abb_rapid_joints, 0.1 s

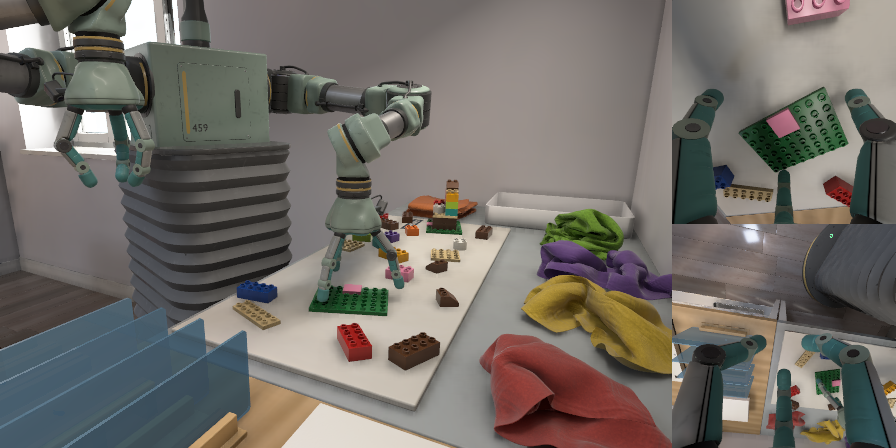R joints 91 63 -70 132 -124 133 112, 349 -288 239, 0 0 -100, 0 100 0, 47, tips 0 -31 146, 27 16 147, -27 16 147. L joints 84 17 -100 91 -124 93 88, 496 38 40, 0 0 -100, 77 64 0, 142, tips 0 82 147, 70 -41 147, -71 -41 147. Torso joints 358. Base. Camera 1009 -462 317, -72 65 -24, 67 74 0
T_ROB_R: MoveAbsJ [91.1,63.0,-69.6,132.0,-124.3,133.3,111.9], vmax, fine, tool0;
T_ROB_R: g_MoveTo 46.9;
T_ROB_R: Set_thumb [0.0,-31.5,146.5];
T_ROB_R: Set_index [27.2,15.8,146.7];
T_ROB_R: Set_middle [-27.2,15.8,146.7];
T_ROB_L: MoveAbsJ [84.0,16.9,-100.4,91.2,-124.0,93.2,87.7], vmax, fine, tool0;
T_ROB_L: g_MoveTo 142.1;
T_ROB_L: Set_thumb [0.0,81.8,146.8];
T_ROB_L: Set_index [70.1,-40.6,146.9];
T_ROB_L: Set_middle [-70.5,-40.6,146.8];
Set_torso [357.9];
Set_base [0.0,0.0,0.0];

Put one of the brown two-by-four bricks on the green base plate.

T_ROB_R: g_MoveTo 46.8;
T_ROB_R: Set_thumb [0.0,-31.5,147.1];
T_ROB_R: Set_index [26.9,16.2,146.8];
T_ROB_R: Set_middle [-26.9,16.2,146.8];
T_ROB_L: MoveAbsJ [84.2,17.2,-100.4,91.8,-123.9,93.3,87.6], vmax, fine, tool0;
T_ROB_L: Set_thumb [0.0,77.8,146.9];
T_ROB_L: Set_index [68.3,-39.2,146.8];
T_ROB_L: Set_middle [-68.3,-39.2,146.7];
Set_base [-0.1,-0.1,0.0];
